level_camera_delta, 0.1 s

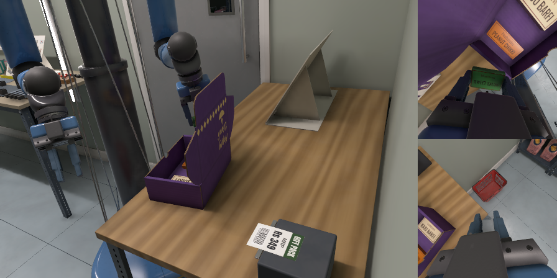R -350 358 566, 25 81 -53, -91 0 -42, 28. L -57 375 849, 13 98 13, -98 15 -14, 69. Base. Camera 513, -5 47 88, 99 10 0

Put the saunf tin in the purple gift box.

R500500499500500500500 L475503444498522509497 B500500500
